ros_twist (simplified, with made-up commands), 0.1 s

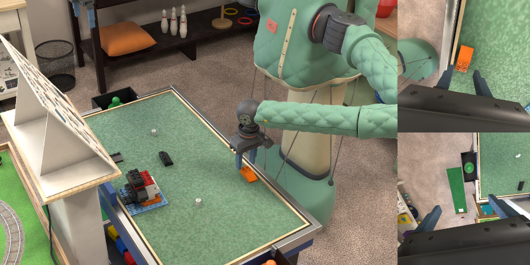R 774 -410 370, 0 0 -100, 0 100 0, 110. L 577 309 63, 0 0 -100, 100 -8 0, 45. Base. Camera 1488 1255 1198, -48 -63 -61, -80 60 1

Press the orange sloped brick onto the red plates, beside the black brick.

right_twist: {linear: {x: 0.005, y: -0.001, z: -0.004}, angular: {x: 0.00, y: 0.00, z: 0.00}}
right_gripper: {position: 0.110}
left_twist: {linear: {x: -0.014, y: 0.007, z: -0.022}, angular: {x: -0.01, y: 0.00, z: -0.18}}
left_gripper: {position: 0.045}
cmd_vel: {linear: {x: 0.000, y: 0.000}, angular: {z: 0.00}}
